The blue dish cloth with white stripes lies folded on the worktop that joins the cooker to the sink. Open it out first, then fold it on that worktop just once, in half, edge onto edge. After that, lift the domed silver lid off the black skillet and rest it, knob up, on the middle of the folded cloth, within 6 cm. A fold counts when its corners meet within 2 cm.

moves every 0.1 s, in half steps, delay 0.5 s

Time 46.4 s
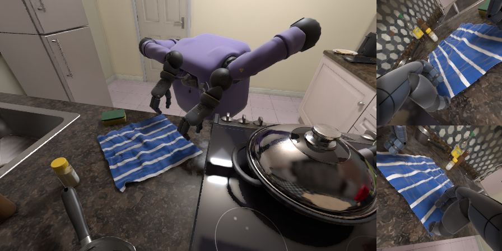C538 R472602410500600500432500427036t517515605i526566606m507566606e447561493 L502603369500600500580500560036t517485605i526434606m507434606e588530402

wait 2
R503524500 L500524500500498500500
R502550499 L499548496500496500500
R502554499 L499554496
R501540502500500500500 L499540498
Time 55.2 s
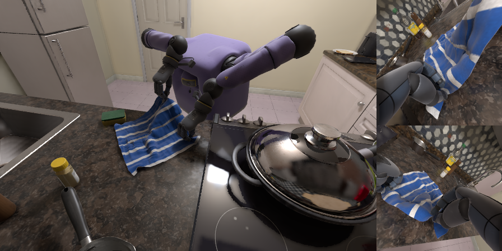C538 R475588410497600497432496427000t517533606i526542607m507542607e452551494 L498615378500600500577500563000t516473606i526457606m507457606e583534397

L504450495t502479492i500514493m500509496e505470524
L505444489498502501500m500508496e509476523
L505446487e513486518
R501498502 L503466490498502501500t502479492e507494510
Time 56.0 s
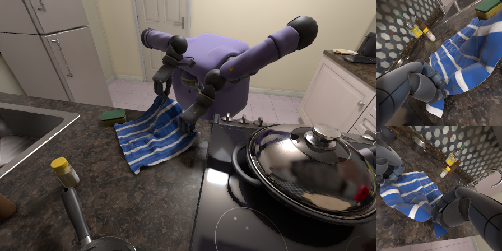C538 R475587410497600497432495427000t517533606i526542607m507542607e452550494 L499605375499600499578501563000t517470606i526459607m507459607e585528402

hold
R497498502498500501500 L498494501
R482496498497502502500 L491480494500500503500
R465496496496504505500 L481464487500502503500
R451496493495504506500 L469454481498504504500
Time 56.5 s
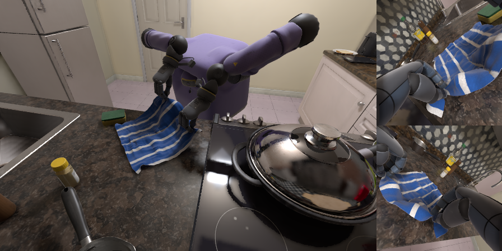C538 R475587409497600497432496427000t517533606i526542607m507542607e452551494 L500601374498600498578502562000t516470607i526459607m507459607e586527404

R444498491493504507500 L461456476498504504500
R440502489491506509500 L453462472496504505500
R443506486491506509500 L446472470496506505500
R444512484493506507500 L443486469496506505500
R446520482493506507500 L442500468496504505500
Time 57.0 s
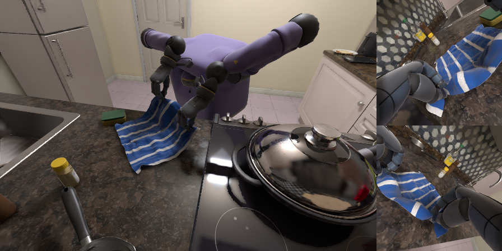C538 R471587408495600495431493428000t517533606i526542607m507542607e451551494 L497597372497600498579503562000t516470607i526459607m507459607e586527403

R449528480493506507500e494536492 L442514470496504505500
R454532481495504506500e493548487 L446524472496504505500e443528469
R460538482493504505500e496546488 L451534473496504505500
R463544482493504505500e500538490 L457544474496504505500
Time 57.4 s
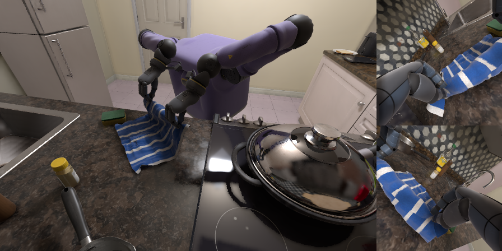C538 R458588405489599490429485431000t517533606i526542607m507542607e447552496 L487590365494600496581507559000t516470607i526459607m507459607e579528400

R468542486496504505500e502542489 L462544481495504506500e456536473
R474542491498502504500e503550488 L468546486496504505500e467542474
R481538491497502502500 L476544487498504504500
R484532494 L481538491498502504500
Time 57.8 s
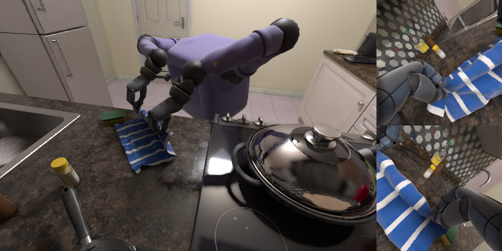C538 R447594400484598486427478435000t517533606i526542607m507542607e446559494 L475593358491599494582511556000t516470607i526459607m507459607e567531395

R489526498500502503500 L487530495498502504500
R493518500 L490522497498502504500e483522490
R496510501 L496510498e491518491
Le494510495
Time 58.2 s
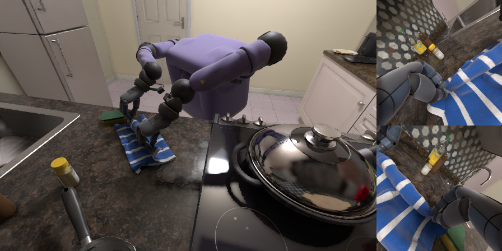C538 R440604395480597484426474437000t517533606i526542607m507542607e446567492 L466603352487599492584515553000t516470607i526459607m507459607e559538389

L501496504
hold
hold
R507486507 L507486507
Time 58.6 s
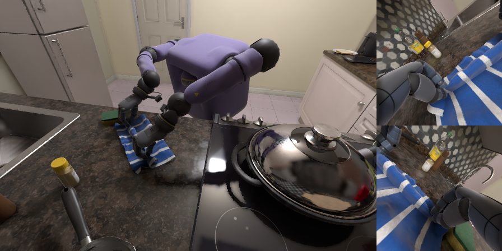C538 R437610394479596483426473438000t517533606i526542607m507542607e446572491 L462611350485598491584518551000t517470607i526459607m507459607e555542387

R518468514 L518470514
R526454519 L528456519
R530448521 L532450521
R532448521 L532448521
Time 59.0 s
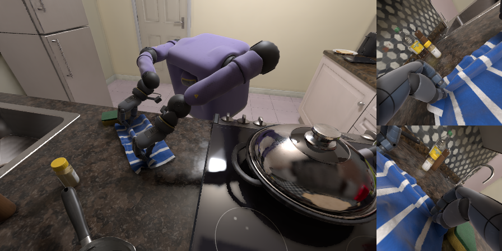C538 R437611394479596483426473438000t517533606i526542607m507542607e447572491 L462611350484598491584518551000t517470607i526459607m507459607e555543387

R532448521 L534446523
R531470519 L532468521
R528504519 L528504519
R509530509 L507532507
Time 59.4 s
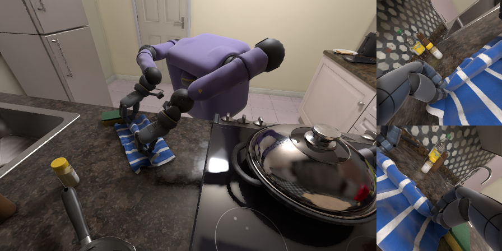C538 R440605395479596483426473438000t517533606i526542607m507542607e446568492 L465606352484598491584518551000t517470607i526459607m507459607e560541388

R482542496 L483542493
R465542486 L467542484499500498500
R463538482 L463536482
R468530483 L467528484
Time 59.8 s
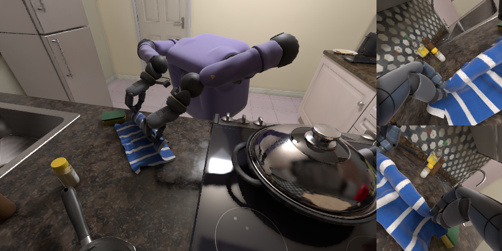C538 R447596399479596483426473438000t517533606i526542607m507542607e445562494 L472597356484598491584518551000t516470607i526459607m507459607e569538390

R476524487 L473522487
R487514495 L485512493
R493502500 L494502499
L500496503
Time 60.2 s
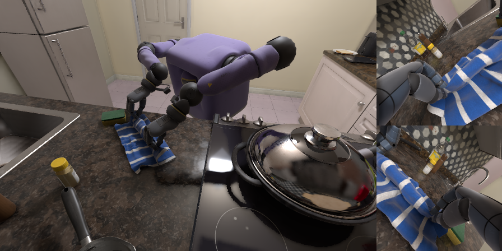C538 R444605398479596483426473439000t517533606i526542607m507542607e444567493 L470606355485598491584518551000t517470607i526459607m507459607e565540388

hold
R501498504
hold
hold
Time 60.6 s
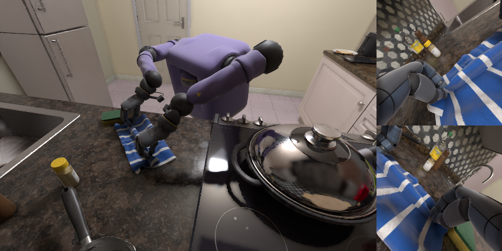C538 R439611395479596483426473438000t517533606i526542607m507542607e446571492 L464611351485598491584517551000t517470607i526459607m507459607e557542387

L503498505
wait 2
Rt504533482
R500496503t504528486i500483488m500491494 L498496501t502483493i500509494m500504497
R497496502t501509496i500500497m500505499 Lt501497498i500494499m500491500
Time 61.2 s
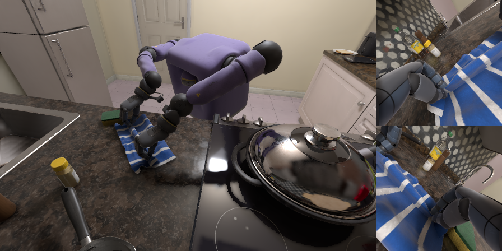C538 R439611395479596483426473438000t517533606i526542607m507542607e446571492 L464611351485598491584518551000t517470607i526459607m507459607e557542387

R494498499t500489500i500515500m500518501 L496496501t500512500i500480500m500482500
R492498499t500481500i500518500m500522501 L492496499t500516500i500477500m500480500
R485496496t500478500i500522500m500519500 L484496494t500516500i500481499m500485499
R477492492497500500500t500488500i500512499m500512499 L476492490i500490499m500491499
R475482489494498499500i500505500m500505500 L472480488t500503500i500496500
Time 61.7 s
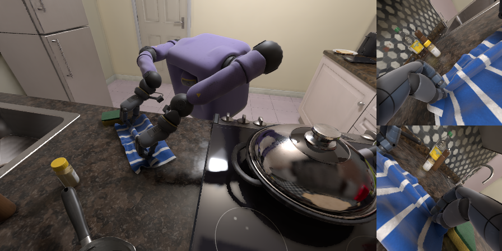C538 R438611395479596483426473438000t517533606i526542607m507542607e446571492 L464612351485598491584518551000t517470606i526459607m507459607e557542387

R475470489493496500500i500501500m500501500 L475466486t500501500
R480452500496496501500 L491444487502494499500
R490438510 L510426490502490499500
R500428527503502500500 L533418491502488499500
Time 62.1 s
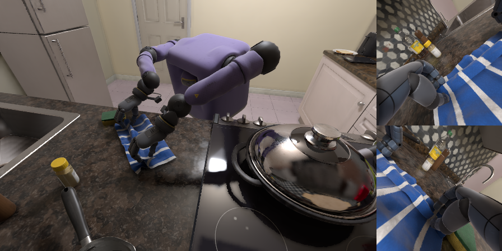C538 R436611393479596483426473438027t517518606i526561607m507561607e447571491 L462611350485598491584518551029t517482606i526438607m507438607e555543387

R505428541507504500500 L551424488503486498500
R491438553508502497500e465472527 L562432483502484496500
R478450558505498494500 L565438478500484497500
R471462555505498494500 L560448477500486497500
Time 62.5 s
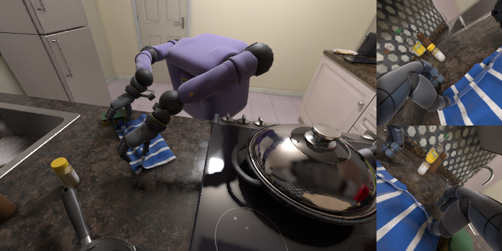C538 R431605391480596479427471438037t517514606i526566607m507566607e447570491 L457605346486599491583517553036t517486606i526434606m507434606e551543387

R473466549504498495500 L555454478503488498500
R481474538502498496500 L544464483502490499500
R485480530 L532472489500494497500
R493488517502500499500 L518484497499496498500
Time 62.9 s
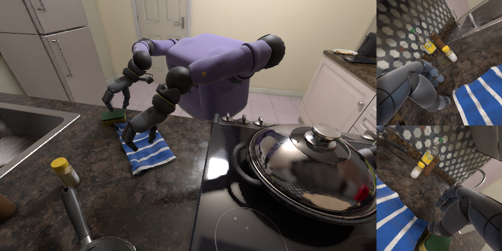C538 R430591398480597483426474438037t517514606i526566607m507566607e442561496 L467589342488599491578515561036t517486606i526434606m507434606e560538389

L506492501500498500500
hold
hold
hold
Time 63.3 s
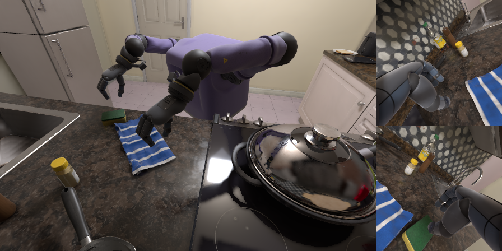C538 R424584408484598486426478436037t517514606i526566607m507566607e433558504 L479580337490599491572513568036t517486606i526434606m507434606e568537390

hold
R510516490498502501500t500505500i500495500m500495500 Lt500511500i500488500m500488500
R521536475496506505500 Lt500520500i500480500m500480500
R526544467496506505500t500505500i500495500m500495500
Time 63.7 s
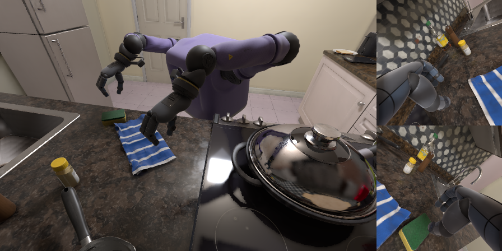C538 R423583409484598487426479436037t517514606i526566607m507566607e432557506 L481578336491599492571512570036t517486606i526434606m507434606e569537390

R524542468496506505500t500504500i500495500m500495500 L502496503
R523542471495506506500t500504500i500495500m500495500
R523544471495506506500t500504500i500495500m500495500
R517544473495506503500t500504500i500495500m500495500
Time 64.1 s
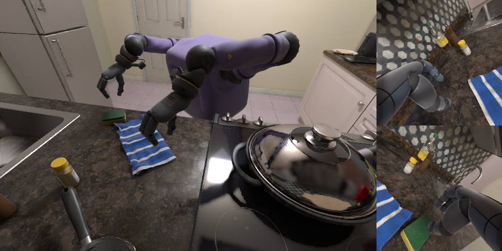C538 R424585408483598486426478437032t517516606i526564607m507564607e432557505 L481578336491599491571512570047t517491606i526428607m507428607e569537391

R510548476495504503500t500504500i500495500m500495500 L505494504
R497546482498502504500t500504500i500495500m500495500 L534484503500496500500
R486544490t500505500i500496500m500496500 L564472501502492499500
R484534494t500505500i500497500m500497500 L586462500502488499500
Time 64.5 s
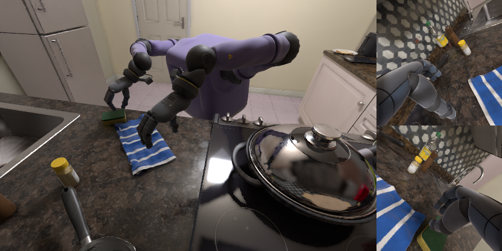C538 R430595400478596484424473441021t517521606i526558607m507558607e439563497 L481578336491599491571512570075t517506606i526415606m507415606e569537391

R482528496t500505500 L596458500503486498500e562506515
R486522498t500505498i500496498m500498499 L600456499503486498500
R489516498t500501500i500499500m500499500 L599458500503488498500
Rt500503499i500497499m500499500 L599458500503488498500
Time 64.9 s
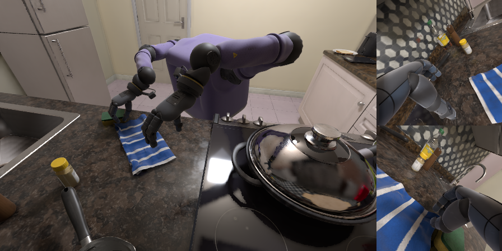C538 R430606394476595483423470444011t517525606i526552607m507552607e445569492 L486576336491599491569512571076t517506606i526415606m507415606e572537391

R500500503t500506498i500496498m500498499 L600458499502486496500
Rt501508497i500494497m500497499 L599460498502486496500
R499496506t500505498i500496498 L599462498505486497500
R501474504497500502500 L603468500505486497500
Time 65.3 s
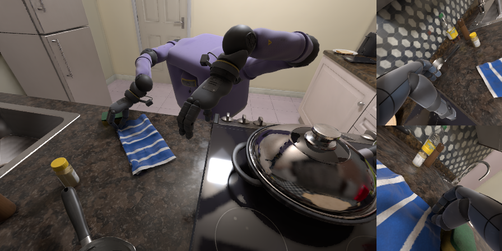C538 R427613393475595483423470444001t517531605i526548606m507548606e448574490 L509567336493600493561510579076t517506606i526414606m507414606e590541395

R500448507496500505500t500501500i500498500m500501501 L608476499502486496500
R498430521t500495503i500504502m500504502 L608486499502486496500e534536510
R494420539500500500500t500495502 L606496497503486498500e533532511
R491434543500500497500i500503501m500503501 L584500501503488498500e529518516
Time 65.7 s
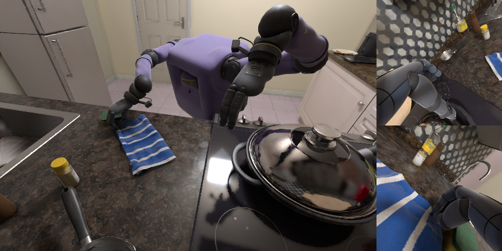C538 R426613392476595483423470444000t517536603i526546605m507546605e448575490 L528560335495600495554507584076t517506606i526414606m507414606e598546397

R495466528 L544498503e514502512
hold
L498498501499500498500
hold
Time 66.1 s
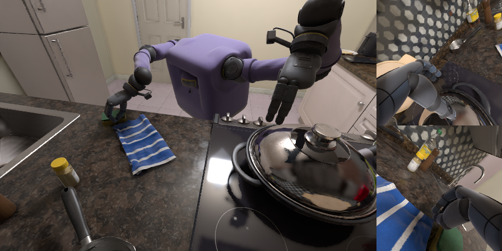C538 R426602395473595481424467444000t517534605i526547606m507547606e445569492 L550556334497600497545504589076t517506606i526414606m507414606e607554399

hold
R487482534502502496500 L526502501500496500500t500499500i500501500m500501500
R471468565504504492500 L552510497502494499500t500495501i500504500m500502500
R460458585506506491500 L570512494502492499500t500498500i500502500m500501500
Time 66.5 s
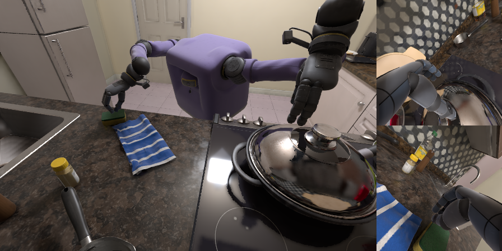C538 R425596399475595482423469444003t517531605i526549607m507549607e440564497 L558556334498600498541503591076t517506606i526414606m507414606e610556402

R461458590506506491500 L576514492502490499500i500500501
R459456591506506491500 L571524493503490498500t500501499i500499500
R459456591506506488500 L558532495502492496500
R462460581507506490500 L533538498t500501500
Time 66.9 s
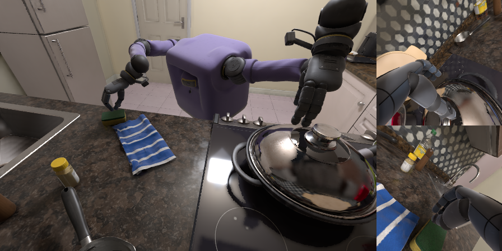C538 R423594403476596483422471444003t517531605i526549607m507549607e438563498 L562557334498600498540502592075t517505606i526415606m507415606e611557402

R467466571506504491500 L514542502
R477474554504502495500 L504538502
R482480540502502496500 L501528502
R491488521 L500514503
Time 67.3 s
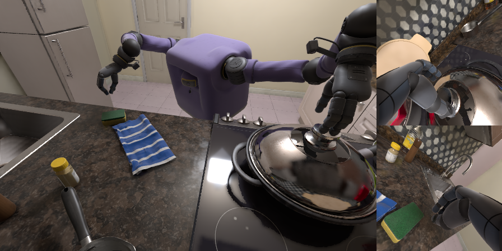C538 R414586422482598488418478447003t517531605i526549607m507549607e425557513 L577562332500600500533500594072t517503606i526416607m507416607e616560406

R497494510502502499500
hold
hold
Lt500495500i500505500m500505500
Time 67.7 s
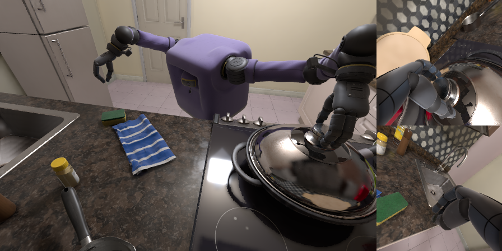C538 R407580435487599492416485448003t517531605i526549607m507549607e418553525 L581571332500600500533500595073t517504606i526416607m507416607e620562411

hold
Li500505500m500505500
Lt500496500i500505500m500505500
Lt500496500i500505500m500505500
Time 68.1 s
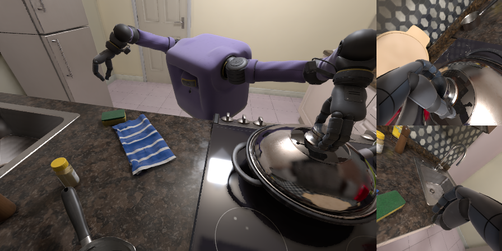C538 R406579437488599493415486449003t517531605i526549607m507549607e418552527 L581572332500600500533500595073t517504606i526416607m507416607e621562411

Lt500496500i500505500m500505500
Lt500496500i500505500m500505500
Lt500496500i500505500m500505500
Lt500496500i500505500m500505500
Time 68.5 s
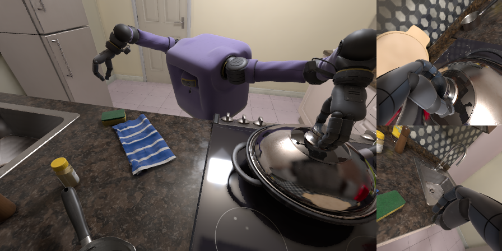C538 R406579437488599493415486449003t517531605i526549607m507549607e418552527 L581572332500600500533500595062t517499606i526421607m507421607e621562411

Lt500496500i500505500m500499500
Lt499500500i500505500
Lt500501500i500505500
hold
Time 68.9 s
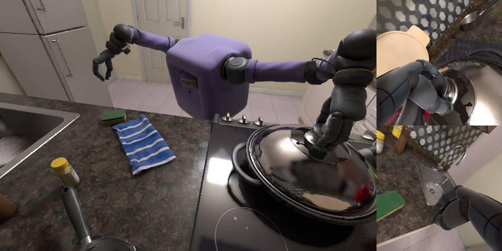C538 R406579437488599493415486449003t517531605i526549607m507549607e418552527 L581572332500600500533500595053t517495606i526427607m507427607e621562411

Lt500501500
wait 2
Lt500495500m500502500
Lt501481498i500513497m500507499
Lt502469494i500521494m500512497
Lt502467492i500523493m500512497
L500492503t502466491i500524492m500514497
L501474504
L501454504
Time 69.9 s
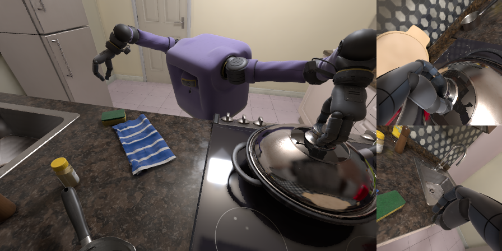C538 R406579437488599493415486449003t517531605i526549607m507549607e418552527 L580572332500600500533500595048t517493606i526430607m507430607e621562411

L501436504
L501428504
L501450504
hold
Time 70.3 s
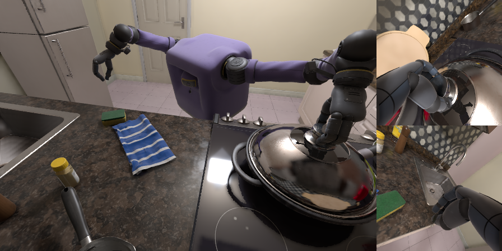C538 R406579437488599493415486449003t517531605i526549607m507549607e418552527 L580572332501600500533500594042t518489605i526432606m507432606e621562411

L501492504
L501492504498500501500
L496490508
L470486517500502500500
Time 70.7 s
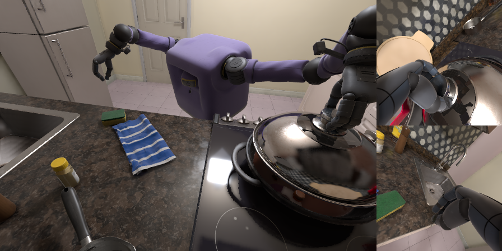C538 R406579437488599493415486449003t517531605i526549607m507549607e418552527 L581560331500600500532500595042t518489605i526432606m507432606e617560407

L440480526500506500500
L415484532500510500500t500467491
L405488536500512500500
L402492538500514500500
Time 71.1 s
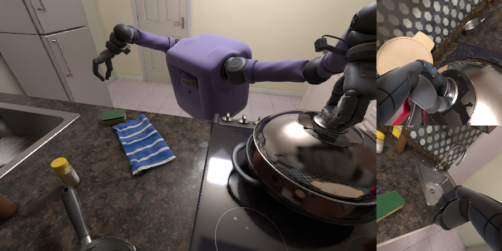C538 R406579437488599493415486449003t517531605i526549607m507549607e418552527 L580560331500600500532500595042t518489605i526432606m507432606e616559407

L403496540498512501500
L402496541498512501500
L402494538500512500500
L400494540500512500500
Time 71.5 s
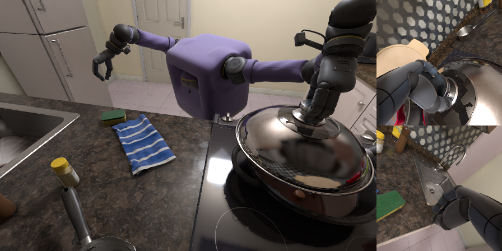C538 R406579437488599493415486449003t517531605i526549607m507549607e418552527 L566558336500600500537500593042t518489605i526432606m507432606e614559404

L400494540500512503500
L401494537500512503500
L401494537498510501500
L399494538498510501500t499468492
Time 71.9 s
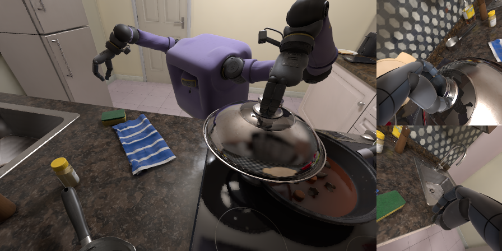C538 R406579437488599493415486449003t517531605i526549607m507549607e418552527 L544558343500600500546500589042t518489605i526432606m507432606e608556400

L400492540498512501500
L401492537498512501500
L401492537498512501500
L401494537501514502500
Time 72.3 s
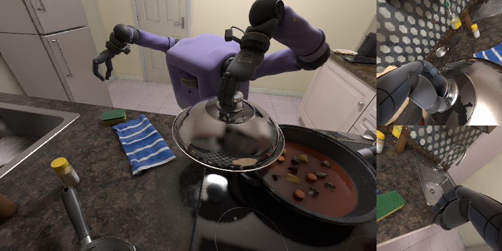C538 R406579437488599493415486449003t517531605i526549607m507549607e418552527 L522559350500600500554500584042t518489605i526432606m507432606e600544400

L401498537500514503500
L402510536498512501500
L406522533498510501500e417498488
L412536531498510501500e423522474
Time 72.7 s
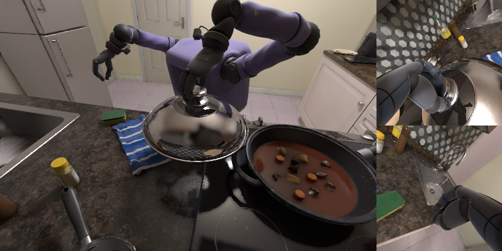C538 R406579437488599493415486449003t517531605i526549607m507549607e418552527 L500559358501600500561500579042t517489605i526432606m507432606e587532400

L418546527498510501500e426532472
L427550525500510500500e433534475
L438550523501510502500e441536476
L456550517e454530484
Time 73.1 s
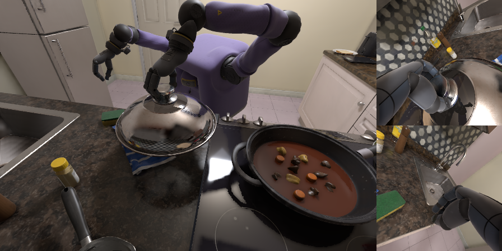C538 R406579437488599493415486449003t517531605i526549607m507549607e418552527 L478562365501600500568500573042t517489605i526432606m507432606e570525400

L471546511498502501500e465528486
L484536509e480528485
L495526506e485522489
R502498503 L498512504
